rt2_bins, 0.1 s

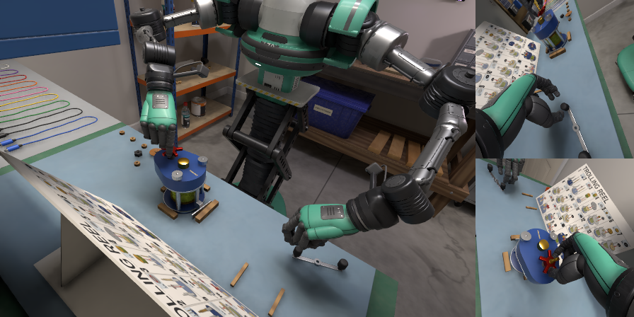R 523 -23 161, 2 2 -100, 70 72 2, 9, tips 13 30 124, 16 63 125, 7 45 64, -10 42 57, -22 42 52. L 487 351 83, 0 -3 -100, -35 94 -3, 31, tips 15 -24 124, 24 -70 126, 6 -70 125, -10 -40 66, -22 -39 59. Base. Camera 857 358 525, -70 -38 -60, -56 82 12

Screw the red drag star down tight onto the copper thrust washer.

0 128 128 128 127 128 112 255 128 129 128 128 126 127 128 128 128 128 128 128 128 128 128 128 128 128 128 128 128 173 128 128 128 128 128 128 128 128 128 128 128 128 128 128 128 128 128 128
